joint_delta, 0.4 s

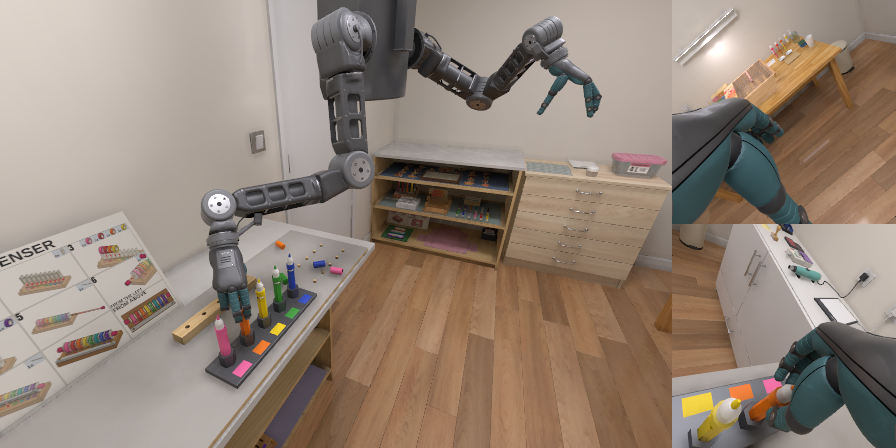R joints 15 3 113 93 22 -83 -80, 78 -666 124, 1 0 -100, 82 -58 1, 30, tips 15 24 125, 24 69 125, 6 70 125, -10 41 66. L joints 50 39 -42 118 38 -97 49, 543 168 477, 0 0 -100, -100 0 0, 96, tips 15 12 123, 21 -106 124, 4 -106 125, -13 -107 122. Torso joints 728. Base. Camera 548 -961 570, -53 73 -43, 81 58 -1

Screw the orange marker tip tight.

R511503493563486445528500t500500500i500500501m500500500r500500500 B500500500
